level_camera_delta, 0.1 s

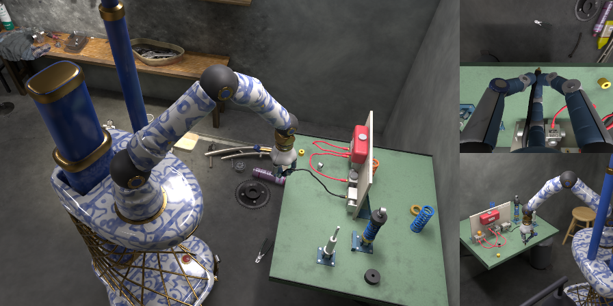R 186 1172 875, 4 100 -1, 68 -2 74, 3, tips 0 -9 146, 7 6 146, -8 6 147. Base. Camera 1923, 0 77 64, 100 0 0

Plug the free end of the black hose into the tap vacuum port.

R515488503505527488497t500507497i494495496m507494495 B500500500
